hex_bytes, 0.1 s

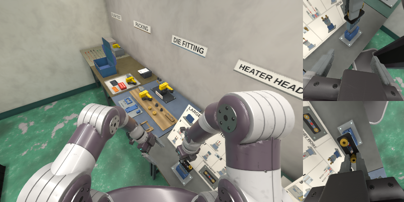R 164 649 261, -2 100 1, -94 -1 -33, 16. L 36 665 292, 63 72 -30, -43 0 -90, 94. Base. Camera 816, 0 69 73, 100 0 0

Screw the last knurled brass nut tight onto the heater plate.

7FC8058017FD80C7F8FFF800800800800800800000800800800
